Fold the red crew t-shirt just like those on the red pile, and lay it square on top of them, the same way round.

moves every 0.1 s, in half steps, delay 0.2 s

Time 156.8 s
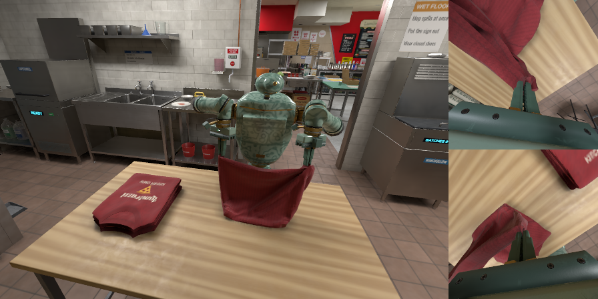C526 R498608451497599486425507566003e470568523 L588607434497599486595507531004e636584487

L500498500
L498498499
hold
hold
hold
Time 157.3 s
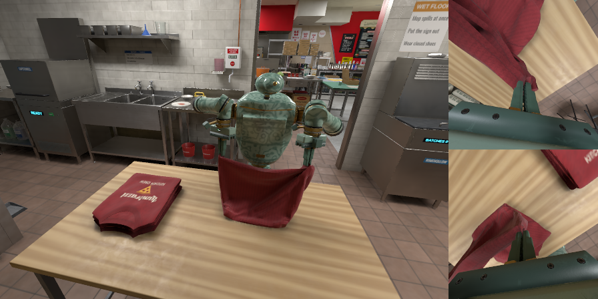C526 R498608451497599486425507566003e469568523 L587607433497599487595507531004e636584487

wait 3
R497498501 L504498498
R492498497498502499500 L508498496497498501500
R488498497497504501500 L509498494497496501500
R487500498497504501500 L512498493497494501500
R487498498497504501500 L512498493497494501500
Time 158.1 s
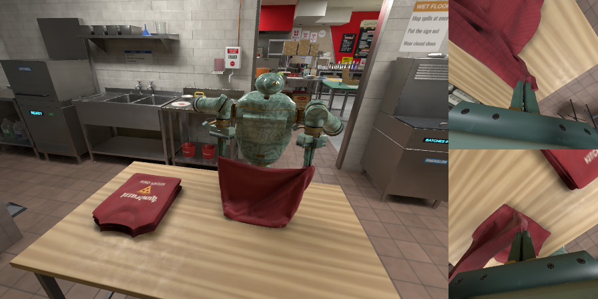C526 R498608451497599486425507566003e469568523 L588607433497599486595507532004e636584487

R488498497497504501500 L512498493496496502500
R488498497497504501500 L510498492
R489500498497504501500 L509498494499498502500
hold
L503498499498498499500
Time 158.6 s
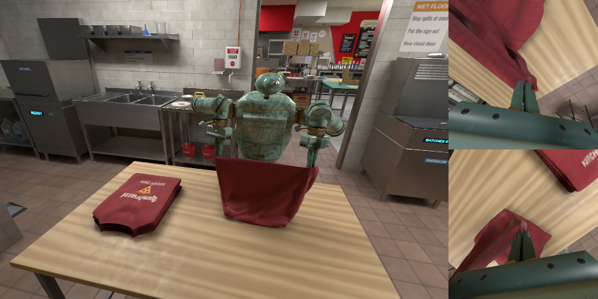C526 R494608450497599484428509568003e468569524 L591607430496599483593509535004e638585487

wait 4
R499498502
hold
hold
R499498502
hold
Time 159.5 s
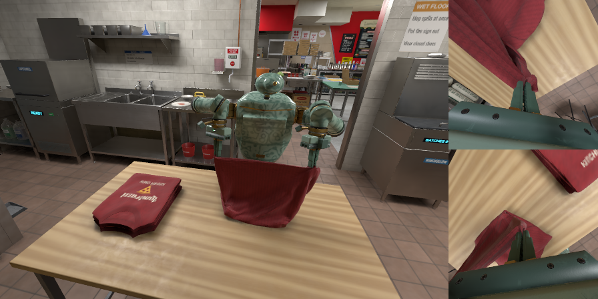C526 R493608450496599483428509569003e467569524 L591607430497598483593509536004e638585487

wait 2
B501500500
B503500500
B505500500
B507500500
B508500500
B509500500
B511499500
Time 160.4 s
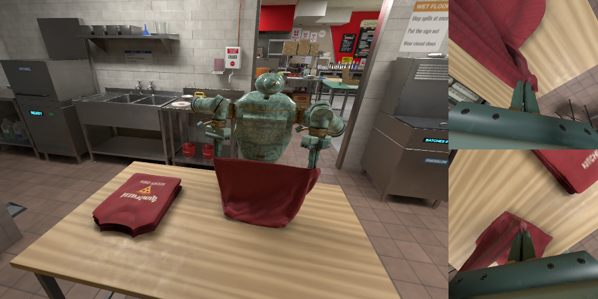C526 R493608448496598483428509569003e467569522 L591607428497598483593509536004e637585485

B512499500
B513500500
B515500500
B516500500
B517499500
